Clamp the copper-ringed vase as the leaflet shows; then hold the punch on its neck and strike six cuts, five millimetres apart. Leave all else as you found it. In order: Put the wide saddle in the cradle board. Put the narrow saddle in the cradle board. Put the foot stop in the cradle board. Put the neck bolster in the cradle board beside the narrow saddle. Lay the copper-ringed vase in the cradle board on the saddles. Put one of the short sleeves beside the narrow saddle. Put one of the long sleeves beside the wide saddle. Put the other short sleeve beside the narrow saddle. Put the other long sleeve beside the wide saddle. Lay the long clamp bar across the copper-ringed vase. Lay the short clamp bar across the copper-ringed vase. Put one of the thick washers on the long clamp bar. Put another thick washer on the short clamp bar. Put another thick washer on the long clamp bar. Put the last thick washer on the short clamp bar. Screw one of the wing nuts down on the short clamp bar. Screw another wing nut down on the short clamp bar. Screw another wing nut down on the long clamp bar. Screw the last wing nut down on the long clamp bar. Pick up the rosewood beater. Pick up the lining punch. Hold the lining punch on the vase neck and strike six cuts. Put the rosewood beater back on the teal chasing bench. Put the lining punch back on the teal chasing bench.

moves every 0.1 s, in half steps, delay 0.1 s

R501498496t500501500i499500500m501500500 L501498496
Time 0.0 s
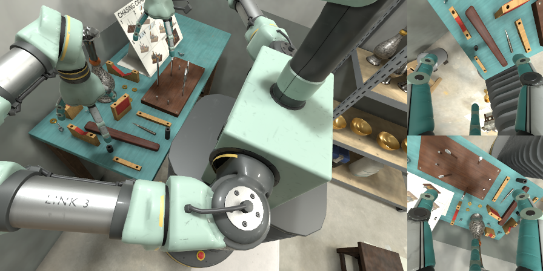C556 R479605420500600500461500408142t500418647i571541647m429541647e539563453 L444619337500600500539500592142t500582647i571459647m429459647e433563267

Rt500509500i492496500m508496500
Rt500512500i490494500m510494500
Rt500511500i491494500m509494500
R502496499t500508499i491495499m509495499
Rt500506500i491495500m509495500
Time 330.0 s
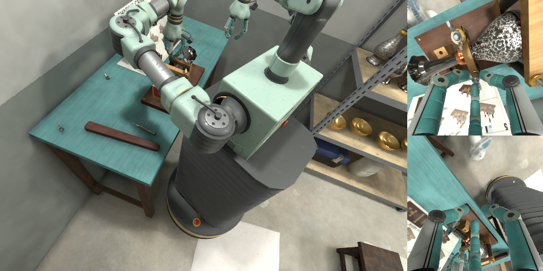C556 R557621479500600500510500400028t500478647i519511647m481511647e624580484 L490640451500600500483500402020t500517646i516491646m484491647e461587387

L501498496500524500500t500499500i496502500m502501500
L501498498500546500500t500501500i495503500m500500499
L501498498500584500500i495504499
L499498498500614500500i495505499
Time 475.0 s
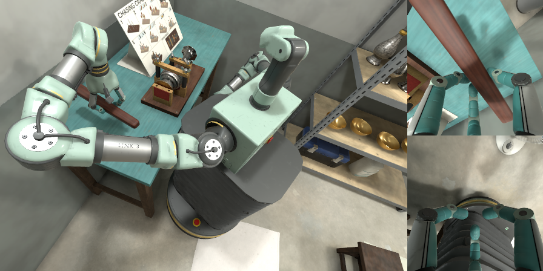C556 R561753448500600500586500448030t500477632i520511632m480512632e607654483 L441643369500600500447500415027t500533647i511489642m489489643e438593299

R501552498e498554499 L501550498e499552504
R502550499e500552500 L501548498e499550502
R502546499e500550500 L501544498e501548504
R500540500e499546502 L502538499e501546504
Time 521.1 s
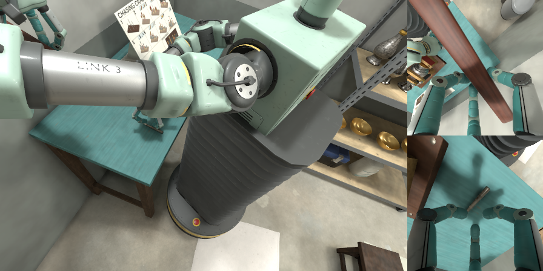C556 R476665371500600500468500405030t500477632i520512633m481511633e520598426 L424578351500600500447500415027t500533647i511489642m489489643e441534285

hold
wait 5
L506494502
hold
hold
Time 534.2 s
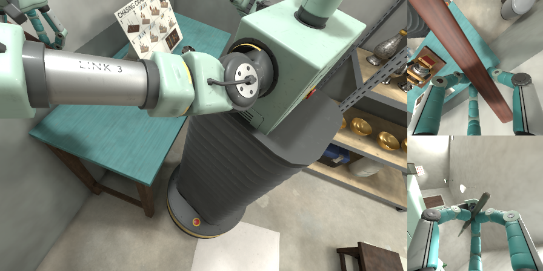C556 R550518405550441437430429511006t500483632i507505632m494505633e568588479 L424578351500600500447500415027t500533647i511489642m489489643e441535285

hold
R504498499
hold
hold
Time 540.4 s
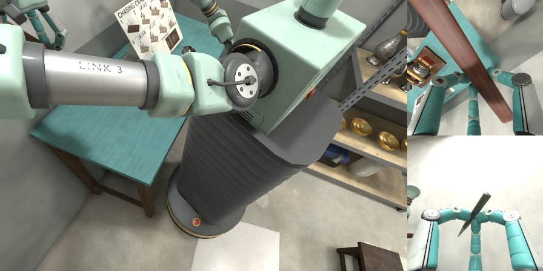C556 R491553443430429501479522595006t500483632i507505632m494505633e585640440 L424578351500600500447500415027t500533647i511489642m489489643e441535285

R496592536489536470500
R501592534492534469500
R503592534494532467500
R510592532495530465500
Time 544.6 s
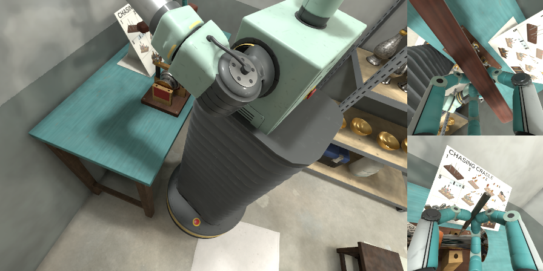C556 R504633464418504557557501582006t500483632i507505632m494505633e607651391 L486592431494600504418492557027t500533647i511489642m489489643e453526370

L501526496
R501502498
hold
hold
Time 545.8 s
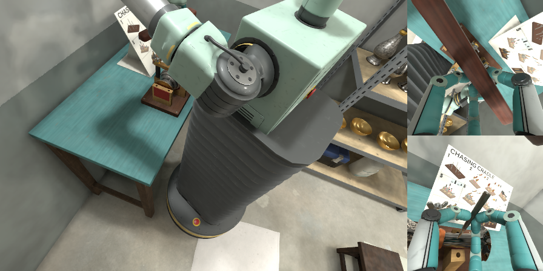C556 R504635463418503557557501582006t500483632i507505632m494505633e608650390 L487597432494600505418492556028t500533647i512490643m488489643e452530371

R498482506 L496498501501500498500m499519495
R500488508
R504494507
hold
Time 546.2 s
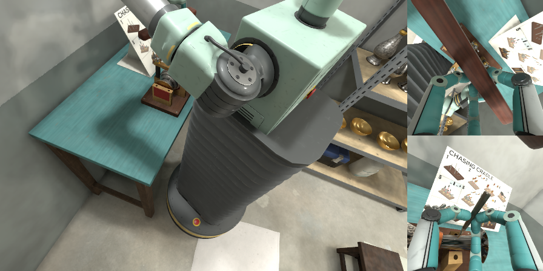C556 R504633464418503557557501582006t500483632i507505632m494505633e608651391 L486597433494600505418493556028t500533647i512490643m488489643e452530371

L505496495
hold
hold
hold
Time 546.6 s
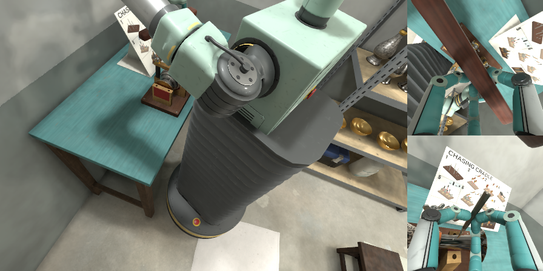C556 R504633464418503557557501582006t500483632i507505632m494505633e608651392 L487597432494600505418493556028t500533647i512490643m488489643e452530371

hold
R501496498 L501496498
L501496498
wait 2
R501502498 L501496498499500504500
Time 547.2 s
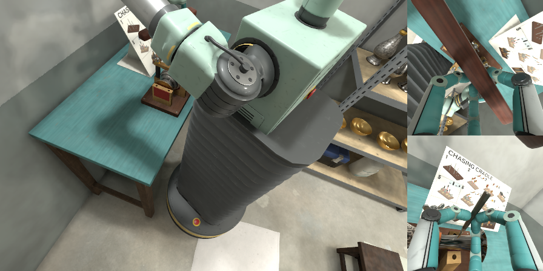C556 R504633465418503557557501582006t500483632i507505632m494505633e608651392 L486597432494600505418493556028t500533647i512490643m488489643e452530371

R501508498 L502496499498502506500
R501510498 L502496499498502506500
R501510498
L501496496499500502500
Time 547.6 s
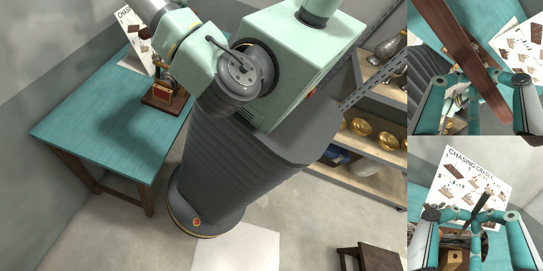C556 R504634465418503557557501582006t500483632i507505632m494505633e608651392 L487597432492600504418491557028t500533647i512490643m488489643e453529372

hold
hold
L502496499
hold
hold
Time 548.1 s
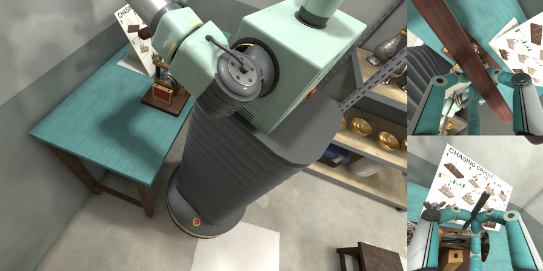C556 R504635465418503557557501582006t500483632i507505632m494505633e608651392 L486597432491600503418491557028t500533647i512490643m488489643e453529372

R501492498
R501488498
R501488496501500502500
R503490497505500505500
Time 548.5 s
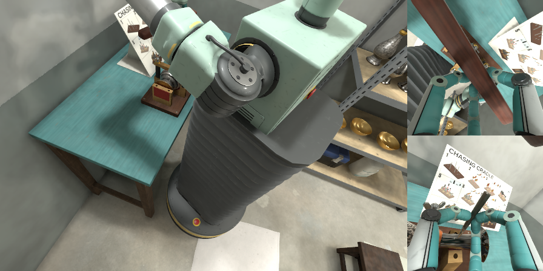C556 R504634465418503557557501582006t500483632i507505632m494505633e608651392 L487597432491600503418491557028t500533647i512490643m488489643e453529373

R504496495508500508500
R503500497508500508500
R503502497
R502500499503500505500
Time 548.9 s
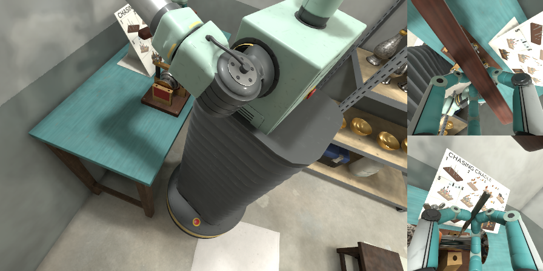C556 R504634464418498557557501582006t500483632i507505632m494505633e609650391 L487597432491600503418491557028t500533647i512490643m488489643e453529373

R501502498
R501506498
hold
hold
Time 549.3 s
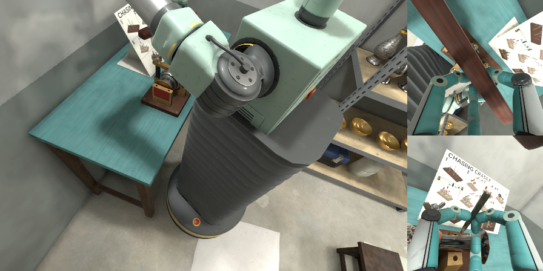C556 R504635464418496557557501582006t500483632i507505632m494505633e609650391 L487597432491600503418491557028t500533647i512490643m488489643e453529373

hold
L499638496
L501734496501500498500
L504622495
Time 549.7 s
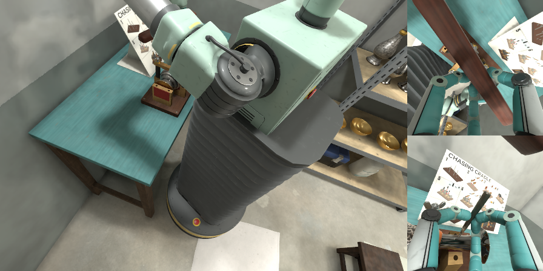C556 R505635464418496557557501582006t500483632i507505632m494505633e609650391 L486607433491600503418491557028t500533647i513490643m489489643e453531373

L505392504
L507290504i499519493m497519496
L514352495
R505488495
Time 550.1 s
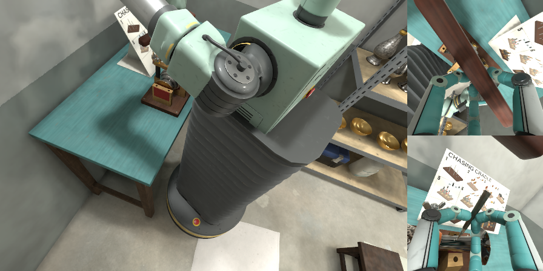C556 R504635464418496557557501582006t500483632i507505632m494505633e609650391 L487599433492600504418491557028t500533647i513490643m488489643e452533374

R500482500
R498480506 Li501518496m499519495
R502488509
L501496498
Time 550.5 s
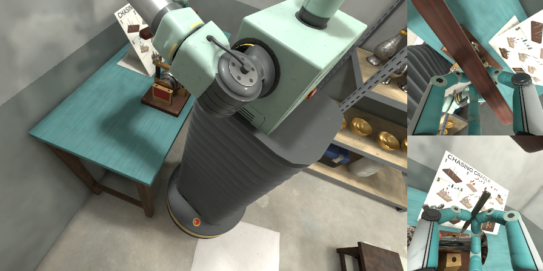C556 R504633465418496557557501582006t500483632i507505632m494505633e609650391 L487597433492600503418492557028t500533647i513490643m488489643e454529373

hold
hold
hold
hold
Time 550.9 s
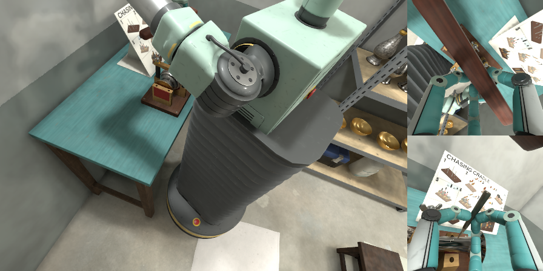C556 R505633465418496557557501582006t500483632i507505632m494505633e610650392 L487597433492600503418492557028t500533647i513490643m488489643e454529373

hold
hold
R498502499 L501496498496500499500
R498508501 L501496498494500498500
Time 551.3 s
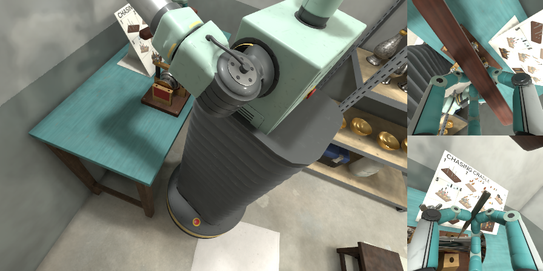C556 R505633465418496557557501582006t500483632i507505632m494505633e610650392 L487597433492600503418492557028t500533647i513490643m488489643e454529373

R498510501 L501496498494500498500
R498510501
hold
hold
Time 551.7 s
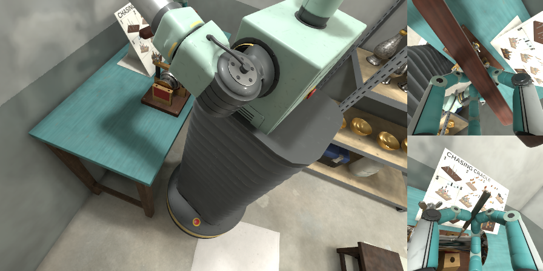C556 R504635466418496557557501582006t500483632i507505632m494505633e609650392 L487597433493600500418494557028t500533647i513490643m488489643e454529374

hold
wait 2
R501494498
R503488497
R504490495
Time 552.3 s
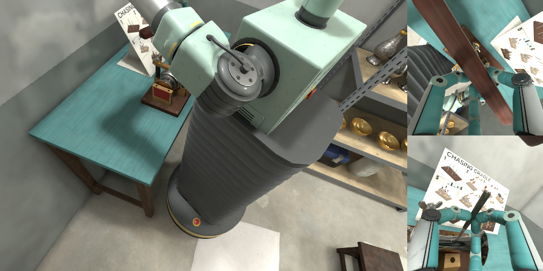C556 R504635466418496557557501582006t500483632i507505632m494505633e609650393 L487597433493600500418494557028t500533647i513490643m488489643e454529374

R506494493
R504502493
R504504495
hold
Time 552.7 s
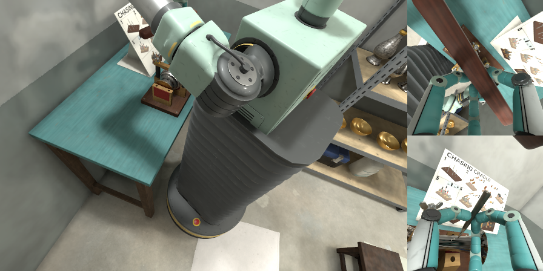C556 R505634465418496557557501582006t500483632i507505632m494505633e610650392 L487597433493600500418494557028t500533647i513490643m488489643e454529374

hold
hold
R501494498
R501490498
R500490500
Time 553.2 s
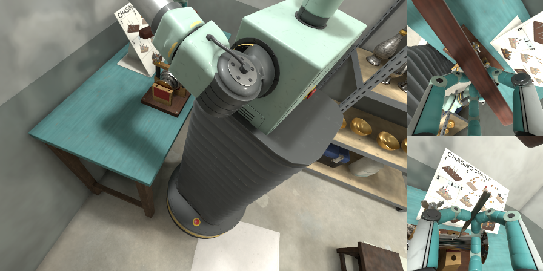C556 R505635465418496557557501582006t500483632i507505632m494505633e610650392 L487597433493600500418494557028t500533647i513490643m488489643e454529374

R500494500
R500500500
R502506499
hold
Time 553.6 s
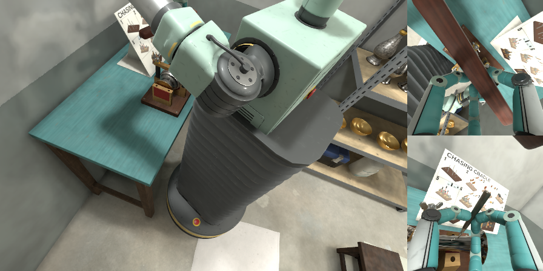C556 R505634466418496557557501582006t500483632i507505632m494505633e609650392 L487597433493600500418494557028t500533647i513490643m488489643e454529374

hold
R501500498
hold
hold
L500640500
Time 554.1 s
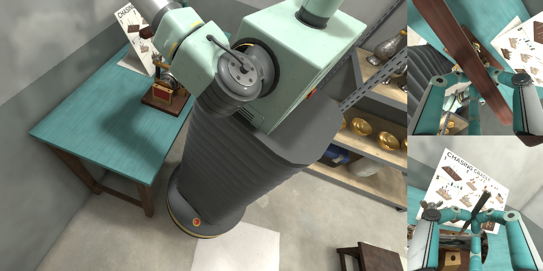C556 R505635466418496557557501582006t500483632i507505632m494505633e610650392 L487597433493600500418494557028t500533647i513490643m488489643e454529374

L500736500
L504622501499500498500
L505390505
Rm504496497 L507290506i498519493m498518496
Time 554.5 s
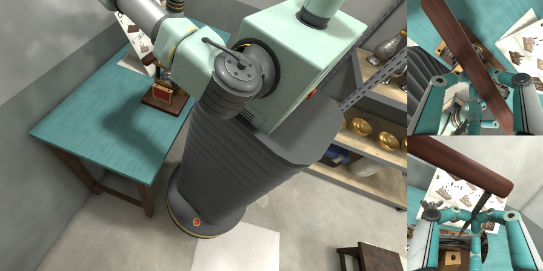C556 R505635466418496557557501582006t500484632i507505632m494505632e610650392 L487623433494600499418495557029t500533647i514489644m488490643e452546378

R505496495m504496496 L512352495i499519494m500519494
R505488495t500505498i495496496m505496496 L510452492
R500482500i494495496m506495495
R498482506t500506497i494495495m507495494
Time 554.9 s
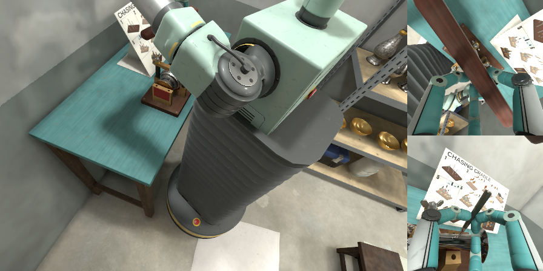C556 R505635465418496557557501582006t500484632i507505632m494505633e610650392 L488597434493600500418495557029t500533647i513489643m487490643e455529375

R500488508i493495495
R503492505t500507496i493494494m508494493
Ri492494493m509494492
Rt500508496m509493492
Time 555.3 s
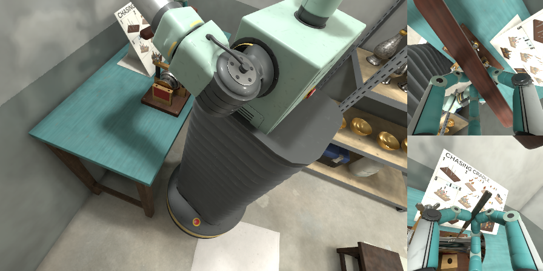C556 R505633467418496557557501582005t500484632i506505632m494505633e609650393 L487597434494600500418495557029t500533647i513489643m487490643e455529375

hold
hold
hold
L501496498
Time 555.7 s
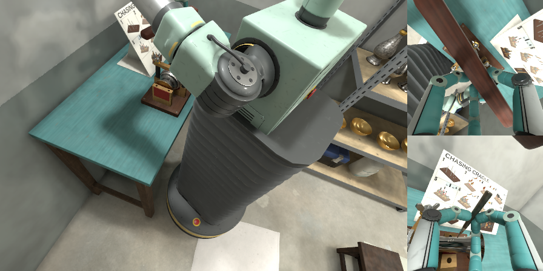C556 R505633467418496557557501582005t500484632i506505632m494505633e610650393 L488597434494600500418495557029t500533647i513489643m487490643e455529375

R502500499 L502494499498500501500
R503506497 L502492499495502503500
R503512497 L502492499493502502500
R503512497
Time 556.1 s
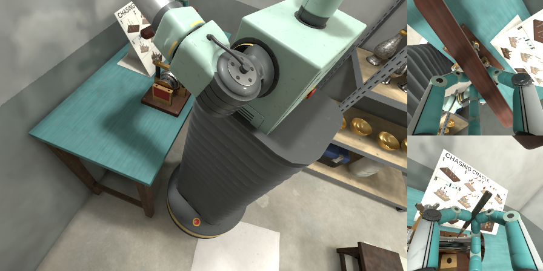C556 R505633467418496557557501582005t500484632i506505632m494505633e610650393 L488597434493600498418495557029t500533647i513489643m487490643e456528376

hold
R501502496
hold
L501496496
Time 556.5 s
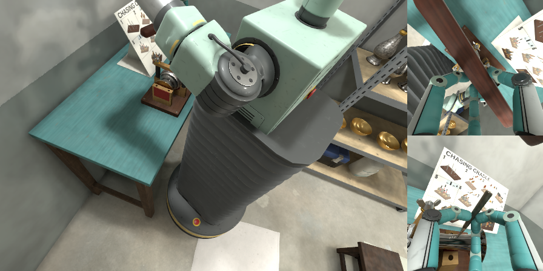C556 R505635467418496557557501582005t500484632i506505632m494505633e610650393 L488596434493600496419496558029t500533647i513489643m487490643e457528376

hold
Rm509493492
R501496498
R501492498
R500490500
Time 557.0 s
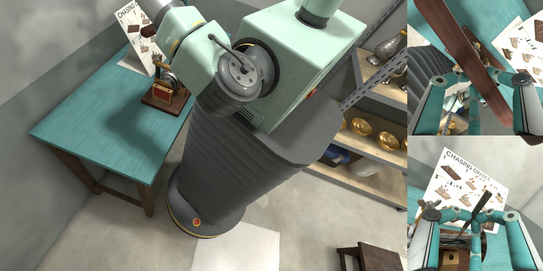C556 R505635466418496557557501582005t500484632i506505632m495505633e610650393 L488596434493600496419496558029t500533647i513489643m487490643e457528376

R502492501i492493493
R502496501
R502502499
R502504499
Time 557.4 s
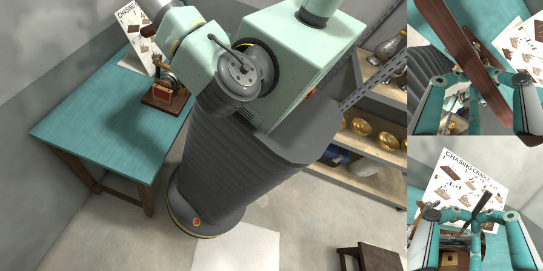C556 R505635467418496557557501582005t500484632i506505632m494505633e610650393 L488596434493600496419496558029t500533647i513489643m487490643e457528376

hold
R501500498
hold
hold
L500640500
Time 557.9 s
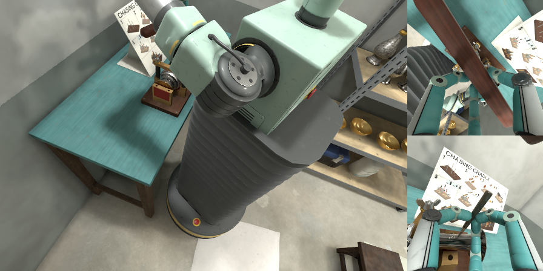C556 R505635467418496557557501582005t500484632i506505632m495505633e610650393 L488596434493600496419496558029t500533647i513489643m487490643e457528376

L503738503
L506624502
L508392508
L507290506m499518496
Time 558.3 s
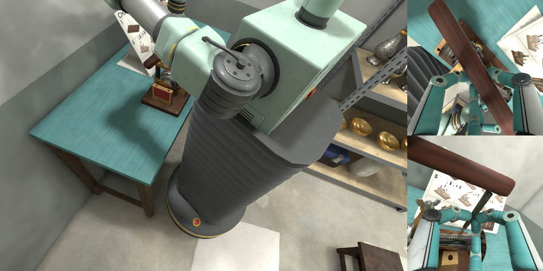C556 R505635467418496557557501582005t500484632i506505632m495505633e610650393 L488620435493600496419497558029t500533647i514489644m487490643e455545381

L512352495
R505490495
R500484500
R498482506 L498498501
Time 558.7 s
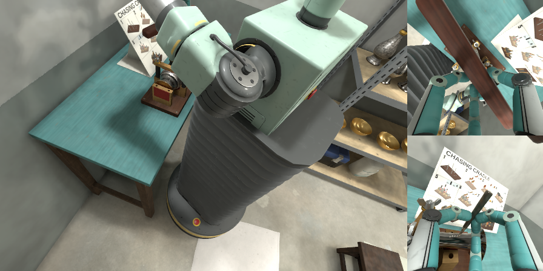C556 R506635466418496557557501582005t500484632i506505632m495505633e610650393 L489596435492600497419496558029t500533647i514489643m486490644e458528377

R500488508
hold
hold
R505494497
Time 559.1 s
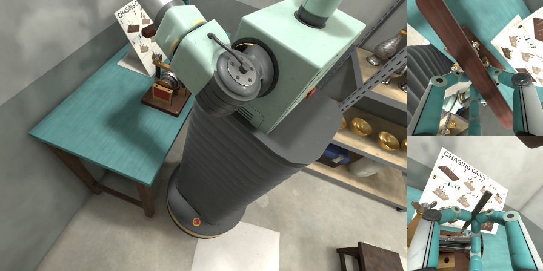C556 R505634468418496557557501582005t500484632i506505632m495505633e610650394 L488596436493600496419496558029t500533647i514489643m486490644e458528378

hold
hold
R501504498 L498498499498502501500
R501510498 L498496499496502501500
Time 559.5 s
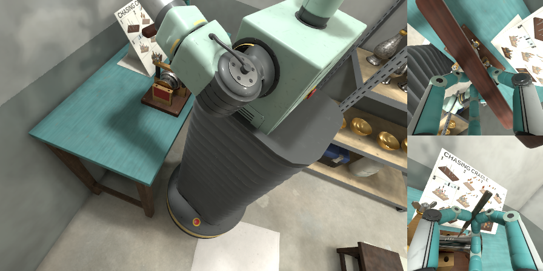C556 R506633468418496557557501582005t500484632i506505632m495505633e611650394 L489596436493600496419496558029t500533647i514489643m486490644e458528378

R502512499
R502508499
hold
hold
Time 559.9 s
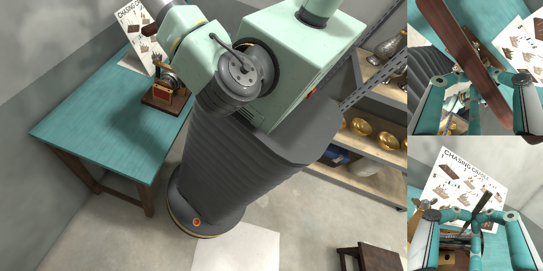C556 R506635468418496557557501582005t500484632i506505632m495505633e611650394 L488596436492600494419497559029t500533647i514489643m486490644e459527379

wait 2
R501496498
R501492498
R499492496 Lm501519494
hold
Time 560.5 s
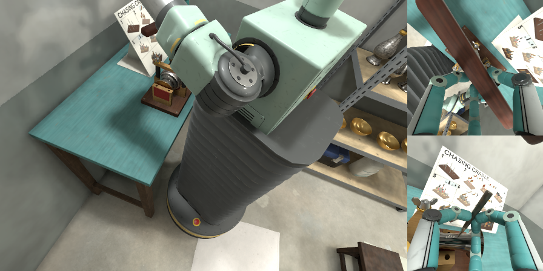C556 R506635468418496557557501582005t500484632i506505632m495505633e611650394 L488596436492600494419497559029t500533647i514489643m486490644e459527379

R499498496
R499502496
R501504496
hold
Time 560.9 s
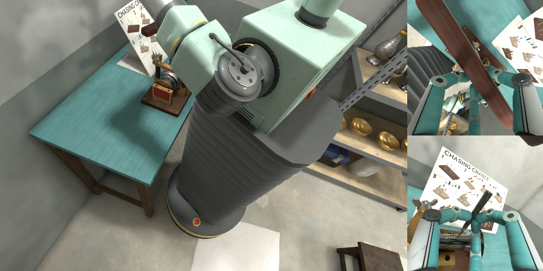C556 R506635468418496557557501582005t500484632i506505632m495505633e611650394 L488596436492600494419497559029t500533647i514489643m487490644e459527379

hold
R501500498
hold
L501520498
L501640498
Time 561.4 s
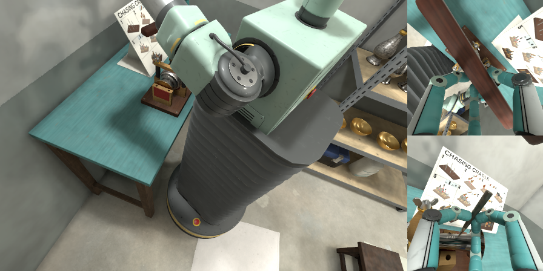C556 R506635468418496557557501582005t500484632i506505632m495505633e611650394 L488596436492600494419497559029t500533647i514489643m487490644e459527379

L503734497498498499500
L504606499
L507386506
L507288506504500501500
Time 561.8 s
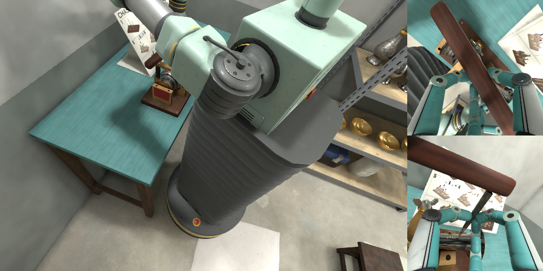C556 R505635468418496557557501582005t500484632i506505632m495505633e611650394 L488620436493599492419499558029t500533647i514489644m487490643e457545383

R505498495 L511352497
R504490495
R500484500
R498482506
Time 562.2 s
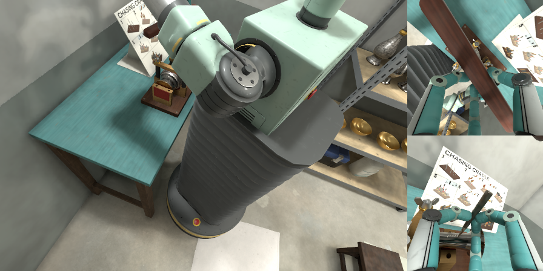C556 R506635467418496557557501582005t500484632i506505632m495505633e611650394 L490596436492600494419497558030t500534647i514489643m486490643e460527379

R502488509
hold
L504494495
hold
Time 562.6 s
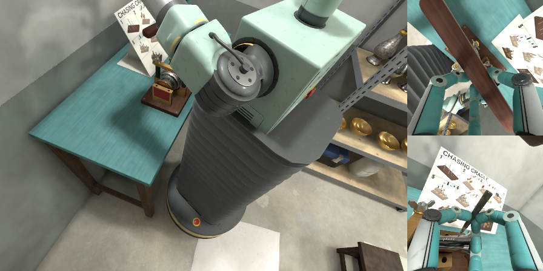C556 R506633469418496557557501582005t500484632i506505632m495505633e611650395 L489596437492599493419498558030t500534647i514489643m486490643e460527380

hold
hold
hold
hold
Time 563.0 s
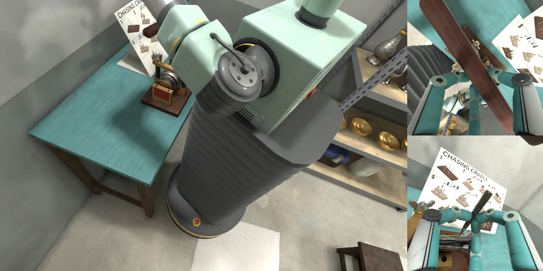C556 R506633469418496557557501582005t500484632i506505632m495505633e611650395 L489596437492599493419498558030t500534647i514489643m486490643e460527380

R501502498 L501492496497502503500
R501506496 L501490496493502504500
R501510496
R503508497 L502492499
